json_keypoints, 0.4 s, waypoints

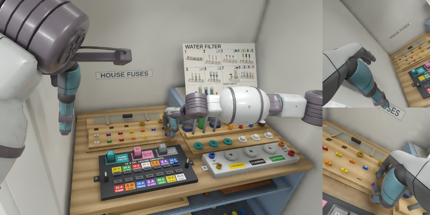R 815 -48 39, 8 14 -99, 98 -17 5, 9, tips 24 37 134, 27 79 135, 9 54 93. L 574 360 410, 25 9 -96, -97 9 -24, 119, tips 22 14 152, 30 -130 154, 6 -130 154. Base. Camera 132 362 650, 75 -41 -52, -44 -90 7
{"right": {"points": [806.0, -64.4, 157.8, 801.0, -45.7, 38.5, 829.4, -50.6, 40.0], "thumb": [24.4, 37.5, 133.6], "index": [26.7, 78.8, 134.9], "middle": [8.8, 54.5, 92.6]}, "left": {"points": [544.7, 348.8, 525.8, 507.3, 365.9, 393.4, 641.6, 353.1, 426.7], "thumb": [21.5, 13.7, 151.9], "index": [29.9, -129.7, 153.6], "middle": [5.8, -130.2, 154.5]}, "base": [0.0, 0.0, 0.000]}

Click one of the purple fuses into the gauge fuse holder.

{"right": {"points": [805.9, -64.9, 145.8, 804.8, -46.4, 26.8, 825.1, -50.0, 27.8], "thumb": [24.4, 42.4, 133.6], "index": [26.7, 72.8, 135.7], "middle": [8.8, 54.5, 92.7]}, "left": {"points": [545.9, 349.1, 525.9, 507.6, 365.8, 393.6, 642.1, 352.7, 426.1]}, "base": [0.4, 0.1, 0.000]}
